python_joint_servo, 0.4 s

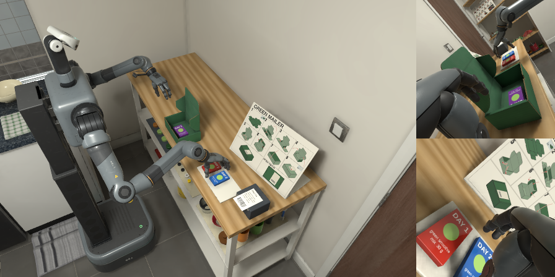R joints -2 44 -9 109 23 -61 13, 545 -404 921, 4 -22 -97, 99 11 2, 90, tips 17 -7 124, 28 100 125, 6 100 125, -17 100 121. L joints 10 44 -6 116 89 -70 -43, 514 168 1019, 11 -33 -94, -30 89 -35, 83, tips 17 3 124, 28 -96 124, 6 -96 125, -13 -40 66. Torso joints 745. Base. Camera 48 -1223 2113, 34 62 -71, 87 -48 0
right.servo_j([-0.039, 0.775, -0.149, 1.905, 0.397, -1.068, 0.221])
right.gripper.move(0.090)
right.move_thumb(0.017, -0.007, 0.124)
right.move_index(0.028, 0.100, 0.125)
right.move_middle(0.006, 0.100, 0.125)
right.move_ring(-0.017, 0.100, 0.121)
left.servo_j([0.168, 0.770, -0.105, 2.027, 1.549, -1.225, -0.757])
left.gripper.move(0.083)
left.move_thumb(0.017, 0.003, 0.124)
left.move_index(0.028, -0.096, 0.124)
left.move_middle(0.006, -0.096, 0.125)
left.move_ring(-0.013, -0.040, 0.066)
torso.move(0.745)
base.move(0.000, 0.000, 0.000)

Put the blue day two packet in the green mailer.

right.servo_j([-0.020, 0.736, -0.161, 1.815, 0.330, -1.037, 0.271])
right.gripper.move(0.096)
right.move_thumb(0.017, -0.013, 0.122)
right.move_index(0.029, 0.106, 0.124)
right.move_middle(0.006, 0.107, 0.125)
right.move_ring(-0.017, 0.107, 0.121)
left.move_index(0.029, -0.097, 0.124)
left.move_middle(0.006, -0.097, 0.125)
